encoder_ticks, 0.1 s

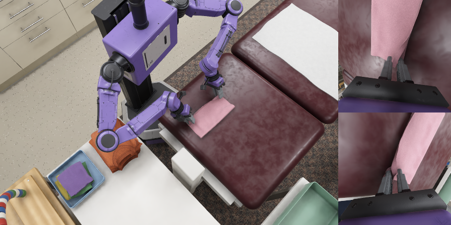R joints 65 59 88 138 -122 -84 173, 418 -120 793, 52 17 -84, 72 43 53, 18. L joints 72 47 86 127 14 90 -40, 456 94 794, 49 -9 -87, -85 15 -50, 18. Torso joints 671. Base. Camera 654 -547 2024, -26 30 -92, 80 60 -4
2791,2715,3054,3615,659,1093,4012,18,2868,2581,3031,3495,2208,3078,1595,18,671,0,0,2048

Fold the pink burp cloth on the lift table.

2759,2716,3080,3623,660,1078,4012,18,2868,2584,3028,3504,2208,3083,1597,18,672,0,0,2048
